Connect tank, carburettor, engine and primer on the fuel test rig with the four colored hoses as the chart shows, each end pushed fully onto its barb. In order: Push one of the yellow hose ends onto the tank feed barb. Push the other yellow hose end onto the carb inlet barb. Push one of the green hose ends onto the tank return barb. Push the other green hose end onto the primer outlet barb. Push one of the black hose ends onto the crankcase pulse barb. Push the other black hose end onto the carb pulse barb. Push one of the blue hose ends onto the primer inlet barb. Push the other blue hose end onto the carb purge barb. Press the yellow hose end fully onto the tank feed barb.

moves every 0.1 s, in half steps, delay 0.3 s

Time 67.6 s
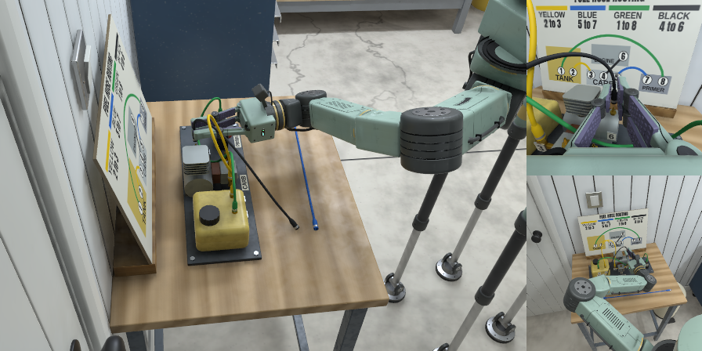C544 R480679465405503468468496595009e576636414

R500510500
R500510500
R500512500
R500516500
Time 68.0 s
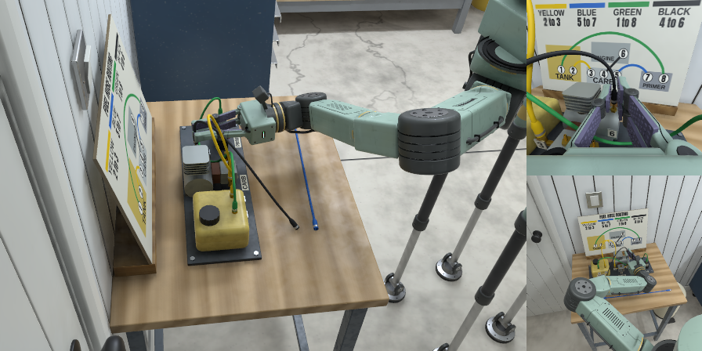C544 R480681465405503468468497595009e575637414

R500518500
R500522500
R500524500
R500524500
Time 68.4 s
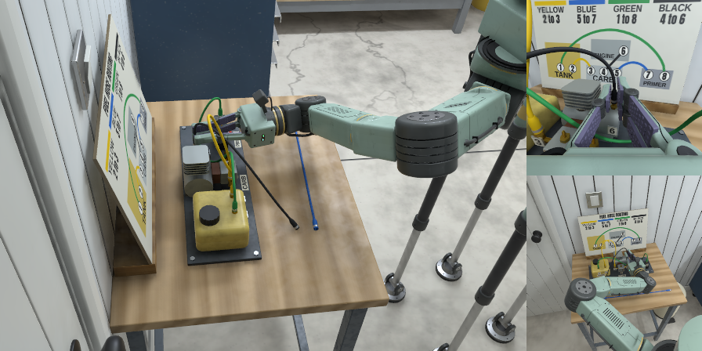C544 R480683465405502468468497595009e574639414

R500520500
R500518500
R500512500
R500508500
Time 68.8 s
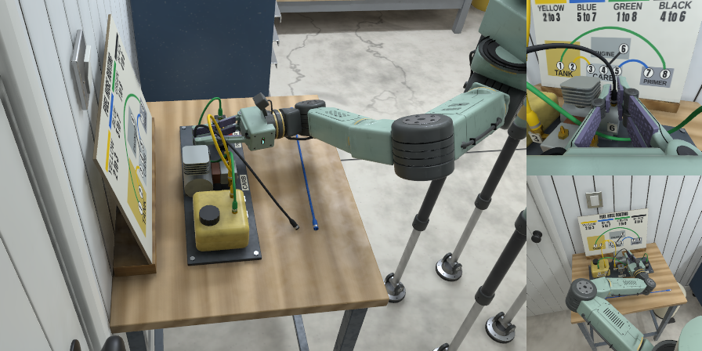C544 R480684465405501468468497595009e573640414

R500506500
hold
hold
R502506499501500497514
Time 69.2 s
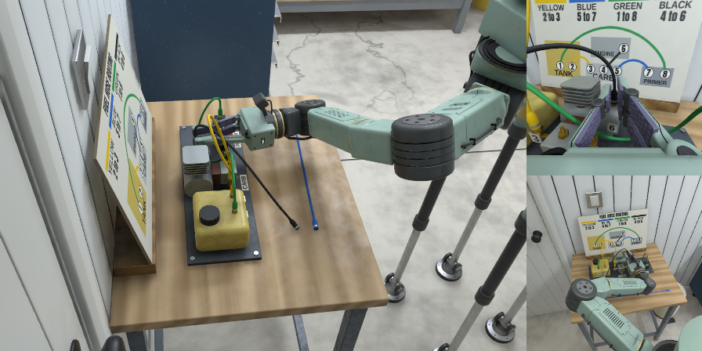C544 R480684465405502468468497595009e574640414

R502506499501500497511
hold
R500500500
hold
